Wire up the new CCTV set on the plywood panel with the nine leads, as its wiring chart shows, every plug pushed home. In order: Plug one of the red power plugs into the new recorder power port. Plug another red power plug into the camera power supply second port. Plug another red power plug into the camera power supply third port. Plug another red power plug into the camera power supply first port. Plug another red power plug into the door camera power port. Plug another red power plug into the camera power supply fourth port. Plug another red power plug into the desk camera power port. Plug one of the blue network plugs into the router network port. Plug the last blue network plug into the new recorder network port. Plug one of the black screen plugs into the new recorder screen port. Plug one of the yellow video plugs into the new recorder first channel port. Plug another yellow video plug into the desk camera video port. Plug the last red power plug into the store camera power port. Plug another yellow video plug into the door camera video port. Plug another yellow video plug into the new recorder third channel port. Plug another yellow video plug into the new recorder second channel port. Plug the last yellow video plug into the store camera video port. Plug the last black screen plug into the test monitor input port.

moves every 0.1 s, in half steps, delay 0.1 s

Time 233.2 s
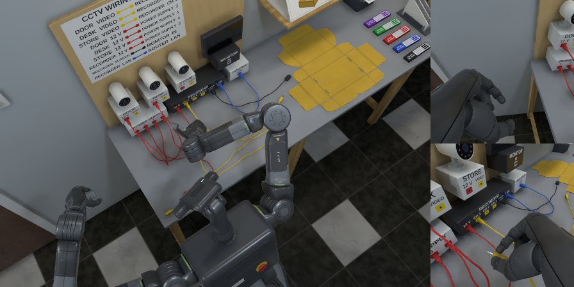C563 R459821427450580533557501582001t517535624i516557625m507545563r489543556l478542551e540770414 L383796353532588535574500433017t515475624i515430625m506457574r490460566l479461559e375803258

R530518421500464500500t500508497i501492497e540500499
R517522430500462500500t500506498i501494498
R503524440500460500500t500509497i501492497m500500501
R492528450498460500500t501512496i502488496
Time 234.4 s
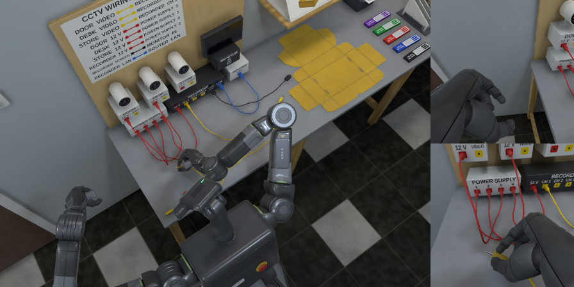C563 R449839398441579486478501597002t516534624i516557625m507545563r490543557l478542551e547782421 L383796353532588535574500433017t515475624i515430625m506457574r490460566l479461559e375803258

R458534479500462502500t501513496i502488496
R465542483500468502500
R477550488500478502500t501510497i502489496e481538518
R489550493500488502500t500508498i501491497e481532514
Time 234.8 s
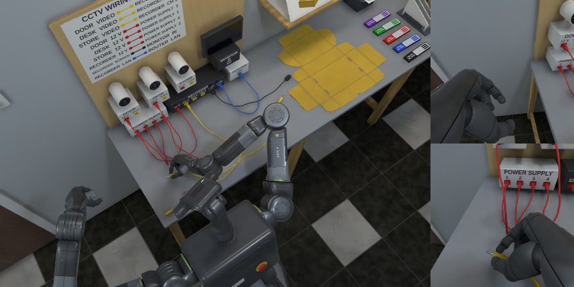C563 R441848393446579472454501589001t516535624i516557626m507545563r490543556l478542551e543790425 L383796353532588535574500433017t515475624i515430625m506457574r490460566l479461559e375803258

R498542498t501505499i501494498
R502528500t500503499i500497499
Rt500501500i500501500
Rt500500499i500501500
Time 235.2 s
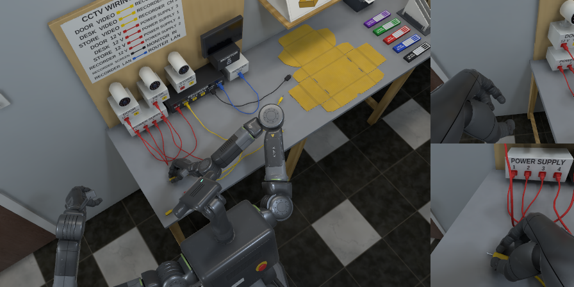C563 R440856393446579470451500587002t517534625i516557626m507545563r490543556l478542551e541796427 L383796353532588535574500433017t515475624i515430625m506457574r490460566l479461559e375803258

Rt500499500i500501500
Rt500498500i500502500
Rt500497500i500503500
Rt499491500i499510500m500500503r500500503l500500502
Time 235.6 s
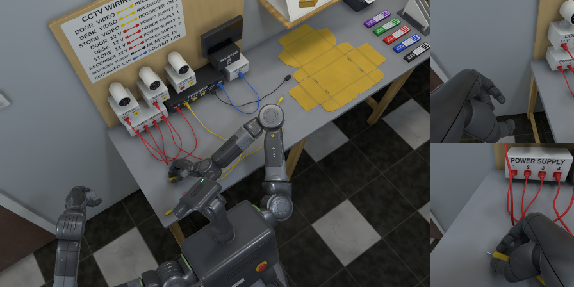C563 R440856392446579470451500587005t517532624i516560626m507545563r490543556l478542551e540796427 L383796353532588535574500433017t515475624i515430625m506457574r490460566l479461559e375803258

Rt499493500m500499506r500498506l500500503
Rt499496500m500499504r500499503l501499503
Ri500501500m500499506r500498505l501498505
Rt499500500m499499505l501498504
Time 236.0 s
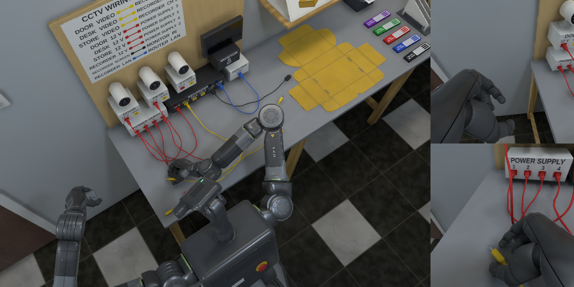C563 R440856392446579470451500587016t516525624i515569626m507544568r490542561l478541554e540796427 L383796353532588535574500433017t515475624i515430625m506457574r490460566l479461559e375803258

Rm499500505r500498503l501499504
Rr500500502l500500502
Rm500500502r500500502
Rl500500501
hold
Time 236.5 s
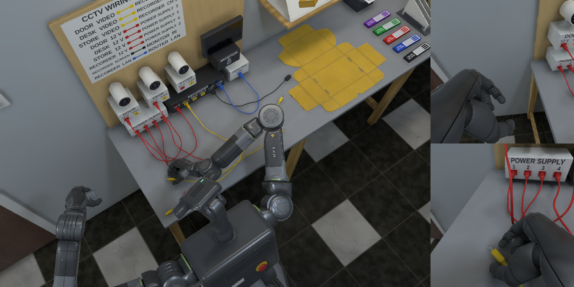C563 R440856392446579470451500587016t515525624i515568626m506543574r490540566l478539559e540796427 L383796353532588535574500433017t515475624i515430625m506457574r490460566l479461559e375803258

R504496502498502504500
R508492501497506508500
R512490503495508510500
R514490503495510510500
R514492503495510510500
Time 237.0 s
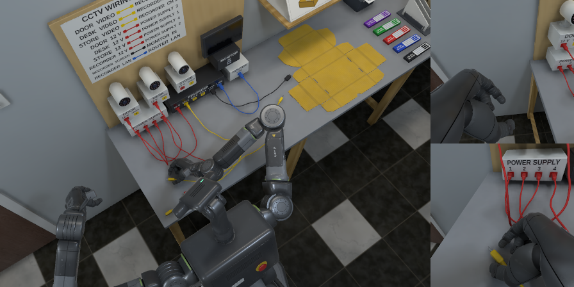C563 R441855393442576470454500589016t515525624i515568626m506543574r490540566l478539560e543798428 L383796353532588535574500433017t515475624i515430625m506457574r490460566l479461559e375803258

R512492503495508510500
R508494503496506506500
hold
R502498498
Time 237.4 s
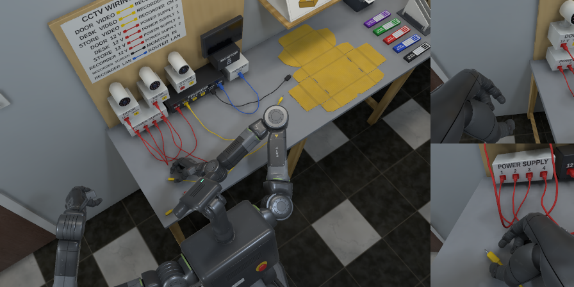C563 R442853394435571471460500592016t515525624i515568626m506543574r490540566l478539560e546801429 L383796353532588535574500433017t515475624i515430625m506457574r490460566l479461559e375803258

hold
hold
R502498496502512498500
R502498494502524496500
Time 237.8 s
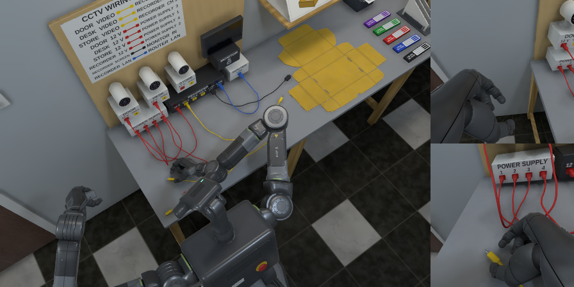C563 R442853394435571472460500592016t515525624i515568626m506543574r490540566l478539560e545801429 L383796353532588535574500433017t515475624i515430625m506457574r490460566l479461559e375803258

R499498492502532496500
R499498492500536494500e425478488
R501498490502536494500
R499496492502536494500
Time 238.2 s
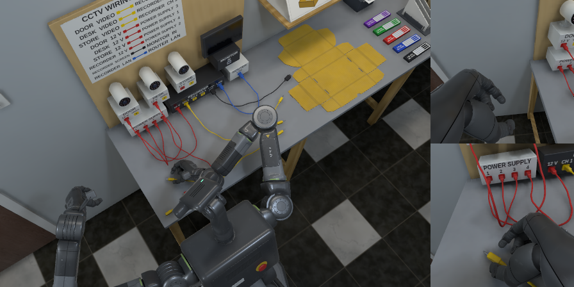C563 R442853393433573486480501598016t515525624i515568626m506543574r490540566l478539560e533798427 L383796353532588535574500433017t515475624i515430625m506457574r490460566l479461559e375803258

R499500492502534494500
R498504494502530494500t500503500i500495500
R498516494502518496500t500509500i500493500
R496522498t500510500i500493499
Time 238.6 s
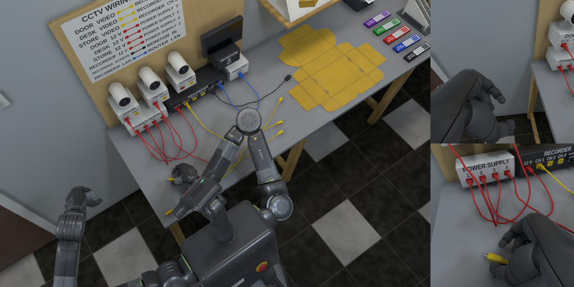C563 R442854392435576503504500600014t515526624i515567626m506543574r490540566l478539560e517796423 L383796353532588535574500433017t515475624i515430625m506457574r490460566l479461559e375803258

R498516500500502500500t500505500i500493500
Rt499502500i500497500
Rt500508497i502490497m500500499r500500499l501500499
Rt501519493i504481492m500500497r500500497l501500497
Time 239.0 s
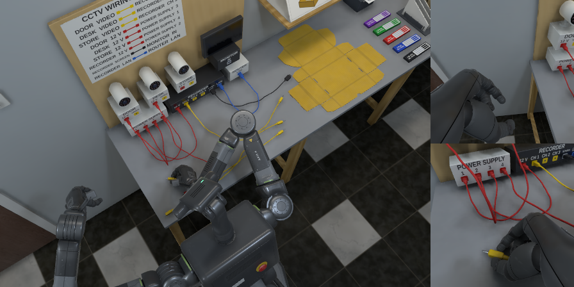C563 R441856392435576505508500600003t516534625i516560626m506543574r490540566l478539560e514797422 L383796353532588535574500433017t515475624i515430625m506457574r490460566l479461559e375803258

Rt501521492i504479491
Rt500522492i502479491m500500497r500500497l501500497
Rt501523491i499478490m500500497r500500497l501500498
Rt502522491m500500497l501500498
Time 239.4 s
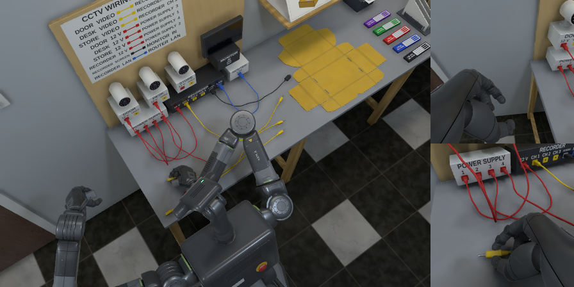C563 R440857392436576505508500600000t517536624i527555625m506543571r490540563l479539557e514798422 L383796353532588535574500433017t515475624i515430625m506457574r490460566l479461559e375803258

Rt504520492i495480490m500500497r500500497l500500498
Rt503518494i503482493m500500497l500500498
Rt502516494i502485494m500500497r500501497l500500498
Rt501514495i502488495m500500497l500501498
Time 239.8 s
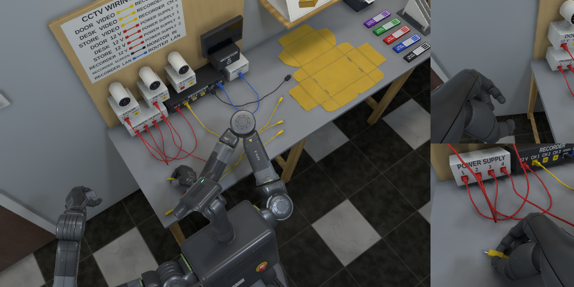C563 R441857392436576505508500600000t517536624i516557625m506544567r490540560l479539554e514798422 L383796353532588535574500433017t515475624i515430625m506457574r490460566l479461559e375803258

Rt501512496i502489496m500500497r500501498
R504498500t501511497i502491497m500501498r500501498l500501499
R504476500t501513496i502488496m500501498l500501499
R502450500t501515495i502487495m500501499r500501499
